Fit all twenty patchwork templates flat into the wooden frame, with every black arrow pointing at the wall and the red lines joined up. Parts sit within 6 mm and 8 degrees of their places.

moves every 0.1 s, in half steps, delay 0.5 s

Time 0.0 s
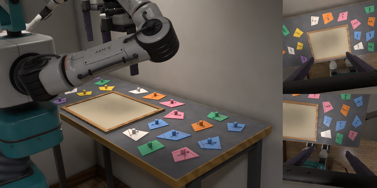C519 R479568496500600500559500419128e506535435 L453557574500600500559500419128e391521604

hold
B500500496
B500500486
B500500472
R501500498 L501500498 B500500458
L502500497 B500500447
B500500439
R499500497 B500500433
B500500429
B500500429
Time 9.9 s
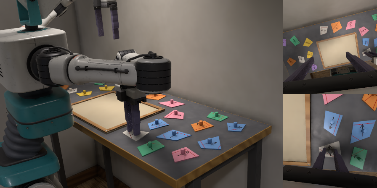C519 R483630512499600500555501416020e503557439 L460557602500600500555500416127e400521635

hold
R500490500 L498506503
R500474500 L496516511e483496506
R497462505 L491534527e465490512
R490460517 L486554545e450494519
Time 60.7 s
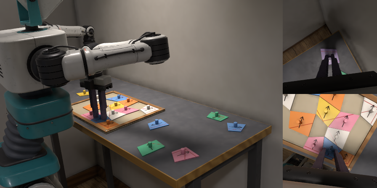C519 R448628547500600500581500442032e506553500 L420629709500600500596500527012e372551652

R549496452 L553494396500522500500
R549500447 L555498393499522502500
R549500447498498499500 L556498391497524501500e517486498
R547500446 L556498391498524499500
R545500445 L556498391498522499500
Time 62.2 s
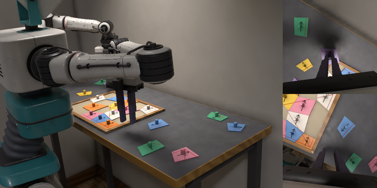C519 R480620512500600500583500444032e503552441 L455618638499600500597501474012e382539649

R531508446 L555500393498524499500
R525512457 L554504397499522497500
R515516470 L547508410499520497500
R509516480 L539516423498516499500
R505510491 L527526449498512499500
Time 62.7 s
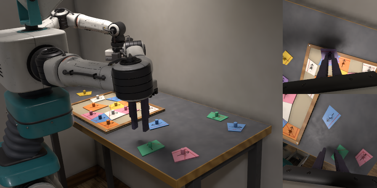C519 R490621495499600500584501446032e489555420 L471618608499600500589501453012e404537640

L515530470e523510476
L507530488501502498500
R500500500500498500500 L502522497
R500500500 L500514500
hold
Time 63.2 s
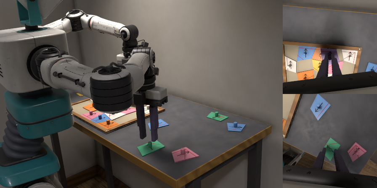C519 R496624484500600500584501446032e479556411 L484620581499600500578501437012e424539624

hold
hold
R500506500
R500512500 L498502499
R500516500 L499504497
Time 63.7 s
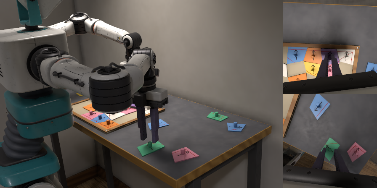C519 R497625484500600500584500446032e479556411 L486626577500600500576500435012e428542621

R500516500 L500506500
R500514500 L500508500
R500512500 L500508500
R500510500 L500506500
R500506500 L500504500
hold
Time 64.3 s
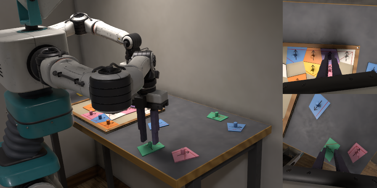C519 R497627484500600500584500446032e479556411 L486627577500600500576500435012e428542621

hold
R500500500500500500468 L500500500500498500520
hold
hold
hold
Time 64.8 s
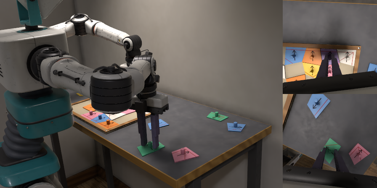C519 R497630484500600500584500446032e479556411 L486629577500600500576500435012e428543621

hold
hold
R500498500 L500498500
R500482500 L500488500
R499466502 L499476502
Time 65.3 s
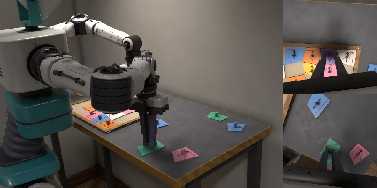C519 R497630484500600500584500446012e479556411 L486629577500600500576500435032e428543621

R494462510500504500500 L494472510
R488464525500510500500 L489474524
R479468553500516500500 L479478545500502500500
R469478579500522500500 L469484565
R459486596499528502500e586480595 L460492581e474498529
R454492608500534500500 L456496592499502502500e433496556
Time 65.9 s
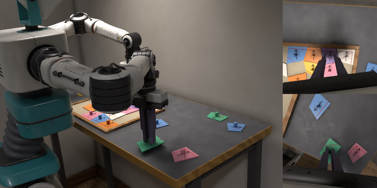C519 R496625485500600500584500446011e479556411 L486625577500600500576500435032e428542621

R455496610500536500500 L452498595e424502560
R450498614502536501500 L452500595498502499500e427504550
R451500613503536502500e543498638 L453502593e430504541
R451500613503536502500e528502636 L455500594502502501500
R451500613502534501500e513494639 L454500596
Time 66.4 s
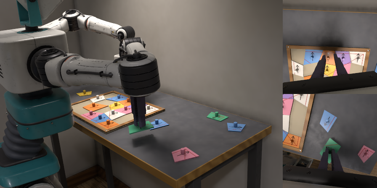C519 R488618504500600499571499430011e495553426 L478621594499600501575501434032e418539631

R453498614503534499500e499488631 L454500596502502501500
R453498614503536499500 L452500595
R453498614502536501500 L452500595
R455498615503536502500 L454500596500502500500
R455500615504536500500 L453500593
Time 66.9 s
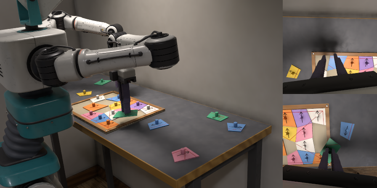C519 R475618535500600499543499410011e510549466 L465621620500600500574499433032e397539644

R455500615503536499500 L453500593502502501500e459506507
R455502610503534499500 L454500596502502501500e467504504
R462510598503530499500 L454500596e470508504
R469518582504526500500 L454504591502502501500e476508502
R481524556504518500500 L460508581e483508502
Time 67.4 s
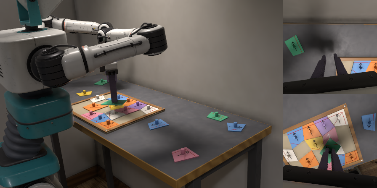C519 R462617567500600499511499401011e505547502 L452621647501600499573499431032e379543650

R492530534503510499500 L468512567e490508501
R497532517 L479516545
R500526504502502501500 L489516528
R503512499 L495510513
R503504499
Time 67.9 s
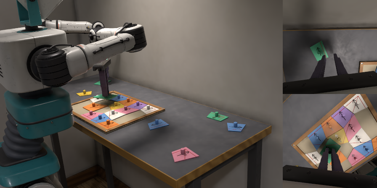C519 R450620593500600499483499401011e489548527 L439621673500600499571500430032e368545651

hold
hold
L500506500
R502502501 L500512500
R502504501 L500516500
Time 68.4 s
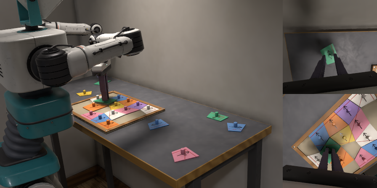C519 R449626596500600500479500402011e486552530 L435625682500600500571500430032e367547652

R500506500 L501518498
R500508500 L501516498
R500508500 L500512500
R500506500 L500508500
R500504500 L500506500
hold
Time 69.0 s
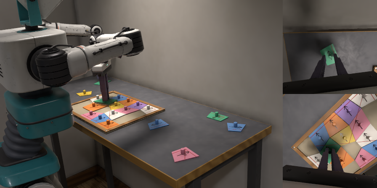C519 R450627596500600500479500402011e486552530 L435627682500600500571500430032e367548652

hold
hold
R500500500500500500521 L500500500500502500468
hold
hold
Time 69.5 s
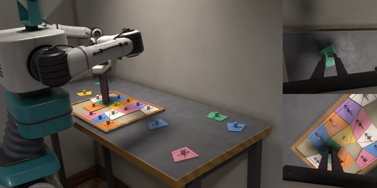C519 R450628596500600500480500402011e486553530 L435630682500600500571500430032e368549652

hold
hold
hold
R500494500 L500492500
R500482500 L500474500
R505474496 L502462492
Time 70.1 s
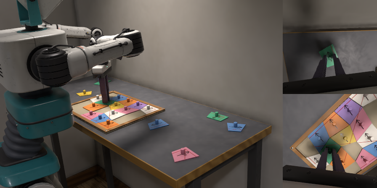C519 R450628596500600500480500402028e486553530 L435630682500600500571500429013e368549652

R515472490 L506460482
R534476478 L511466460499502502500
R553480464 L519472435499504502500
R571488449 L526482411500506500500
R583494439 L528490396498508499500e504484498
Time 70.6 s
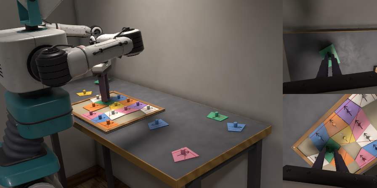C519 R450626596500600500479500402032e486552530 L435626682500600500571500429012e367548652

R592498435 L530496388498508499500
R592500435498502499500 L532498384497508501500
R592502435 L532498384497508501500
R592500435 L531498386498510499500
R592500435499502502500 L531498386498510499500e553484491
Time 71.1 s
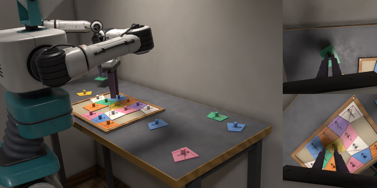C519 R464621586500600501479501402032e495549520 L440619665500600501568501427012e366545652

R592500435 L531500386497508501500e563482488
R592500435498502499500 L533500387497508501500e567484483
R592500435 L531500386498508499500e573486477
R592500435 L531498386498508499500e576486472
R592500435 L531498386498508499500e580488465
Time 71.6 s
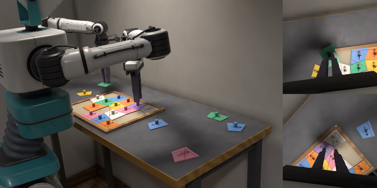C519 R489620568500600501479501402032e507549497 L448618633500600501562501421012e374542651

R592500435 L531498386500508500500e585490457
R592500435498502499500 L531498386500508500500e584492449
R592502435 L533498387498508499500e582494441
R592502435 L533498387498508499500e575492437
R592500435501502498500 L531500386498508499500
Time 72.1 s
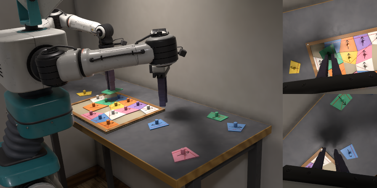C519 R515620550500600500477500403032e511550476 L457618601500600500556500417012e394537645

R592498435 L531500386498508499500
R592500435 L529506397498508499500
R592502435498502499500 L526512411498508499500
R587506441 L518520432
R575510451 L511530458498502499500
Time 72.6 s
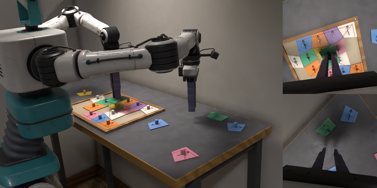C519 R541621532499600500477500403032e510551464 L465618569499600501549501413012e418534629

R555514465 L507532479
R535516479 L504526493
R519512490 L501518498
hold
R502502501 L499502502501502498500
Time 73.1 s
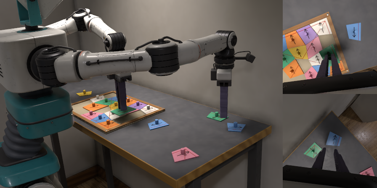C519 R566621514499600500475500403032e510553463 L472621545499600500544501410012e434537609

hold
R500500500 L500500500500500500500
R500502500
R502510501 L498500499500502500500
R502516501 L500502500
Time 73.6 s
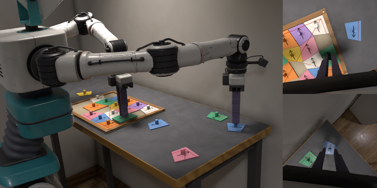C519 R573624509499600500475500403032e511555468 L473626543500600500543500410012e436541606

R502516501 L500506500
R502516501 L500508500
R500516500 L500508500
R500512500 L501506498
R500506500 L499504497
R500504500 L498504499
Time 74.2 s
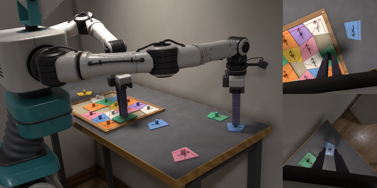C519 R573626509500600500475500403032e511556468 L472627543500600500542500409012e436541607

hold
hold
hold
R500500500500500500468 L500502500500500500520
hold
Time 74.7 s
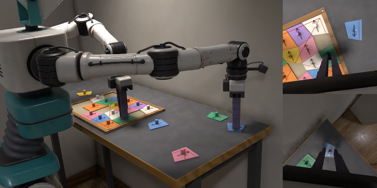C519 R573630509500600500475500403032e511557468 L472628543500600500542500409012e436542606

hold
hold
hold
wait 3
R500490500 L500490500
R500474500 L500474500e496480500
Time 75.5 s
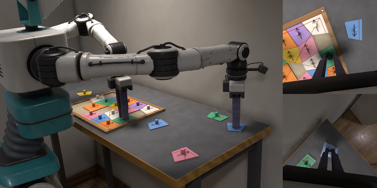C519 R573630509500600500475500403012e511557468 L472629543500600500542500409032e436542606

R494462503 L495462504
R481460510500494500500 L489460512
R460464521500486500500e495478469 L477466528
R435472532500478500500e494478462 L463474548499502502500
R412482544500472500500e492484461 L451484564
R396490553501466503500 L441492575500502500500
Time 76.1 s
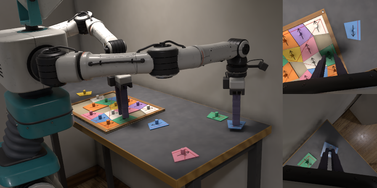C519 R573626509500600500475500403012e511556468 L472625543500600500542500409032e436540606

R388494558501462503500 L438498580502502501500
R386498557501462503500 L437500581
R386498557501462503500 L436500583501502503500
R385498559500462504500 L436500583e413498563
R384498560498462503500 L435502580502502501500e407502557
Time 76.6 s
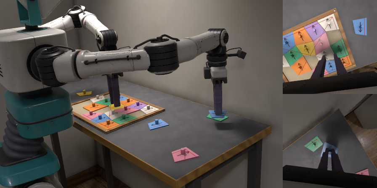C519 R556619518502600500494500400012e509551460 L463618555500600499541499409032e428534618

R385498559499462502500e506490542 L435500580502502501500e401508552
R386498557502462501500e504490549 L436500583e393512545
R386500557502462501500e504494558 L437500581502502501500e387516536
R396506553501466503500 L437502581e383522527
R411512546499470502500 L436502583501502503500e379528518
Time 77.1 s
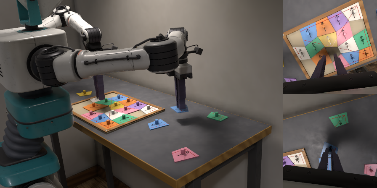C519 R525618534500600500531500405012e509550459 L445617578500600499539499408032e406534638

R432520535499478502500 L440504576501502503500e388530507
R455530522502486501500 L449506565502502501500
R477532512502492501500 L463508548
R492528502 L478510531
R500518500 L487510518
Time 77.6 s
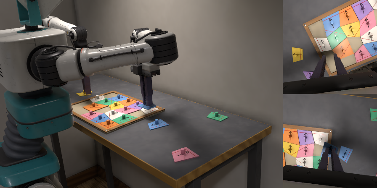C519 R495618549500600500561500421012e510548474 L427618601501600499538499407032e374538650

R500508500
R500502500 L499500502
hold
hold
R502500501
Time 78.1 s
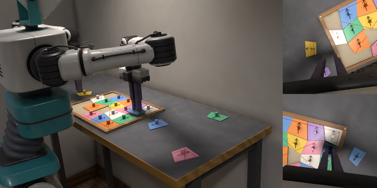C519 R486626554500600500569500428012e510551483 L417620615500600499537499407032e350546650

R502502501
R501504503
R502506501
R500508500
R500508500
R500506500
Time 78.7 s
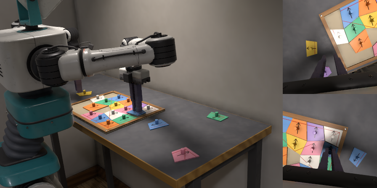C519 R486626554500600500569500427012e510552483 L416620615500600500537500407032e350546650

R500504500
hold
hold
hold
R500500500500500500520
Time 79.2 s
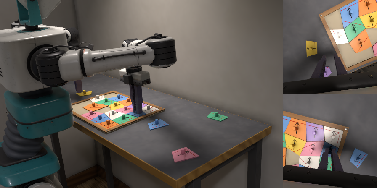C519 R486628554500600500569500427012e510553483 L416620615500600500537500407032e350546650

hold
hold
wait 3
R500490500
R500474500
R502462492
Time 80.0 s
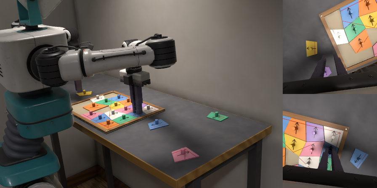C519 R486629554500600500569500427022e510553483 L416620615500600500537500407032e350546650

R505460480500502500500
R511468458500504500500
R518476429500508500500
R523484405500510500500
R528490387499512502500 L500500500
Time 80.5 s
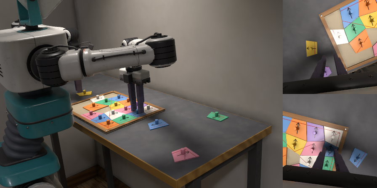C519 R486626554500600500569500427032e510552483 L416620615500600500537500407032e350546650

R530496379499512502500
R531500377497512501500e459506370
R530502376497512501500e445506376
R530500376498512499500
R530500376498512499500
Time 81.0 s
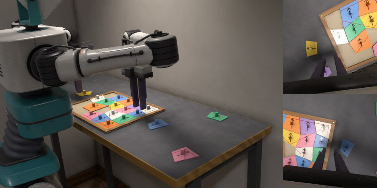C519 R490618539500600501565500424032e510549466 L416620615500600500537500407032e350546650

R531500377497512501500
R532502376497514501500
R532500376497514501500
R532500376497512501500
R532502376498512499500
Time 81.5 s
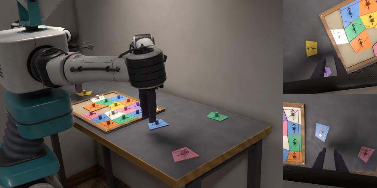C519 R498617505500600501555501417032e496552429 L416620615500600500537500407032e349547650

R530504383498512499500
R526508399497510501500e441514478
R520510426497508501500e465512489
R514512452e480508495
R509510473497502498500e487500495
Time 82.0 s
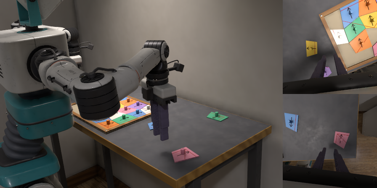C519 R507617471500600501544501410032e469558405 L416620615500600500537500407032e349547650

R503504490e495496497
Re500502500
hold
hold
hold
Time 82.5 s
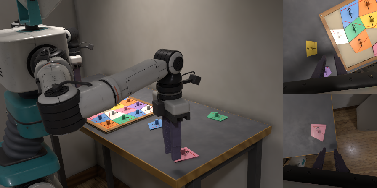C519 R512619447499600501537501407032e454561399 L416620615500600500537500407032e350546650

B499500505
B496500519
B494500537
R501498503 L497500501 B492500550
B491499554
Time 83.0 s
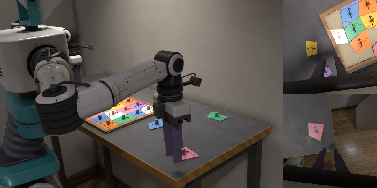C519 R513620445500600500537500407032e454560399 L416620615500600500537500407032e349547650

B491499549
B494500536
B498500517
R501502498 L502500501
R500502496 L503500499
